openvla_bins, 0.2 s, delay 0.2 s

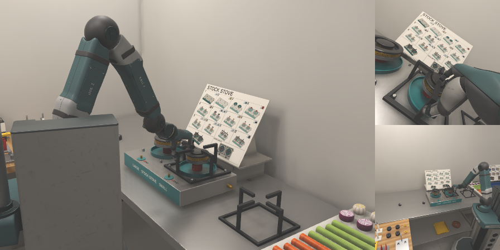R -13 110 1479, 9 83 56, 80 -39 45, 44, tips 16 6 124, 15 86 126, 6 45 63. Base. Camera 695, 1 -96 -29

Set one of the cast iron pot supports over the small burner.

128 127 128 129 128 127 126 128 122 128 128 134 128 128 128 128 128 128 128
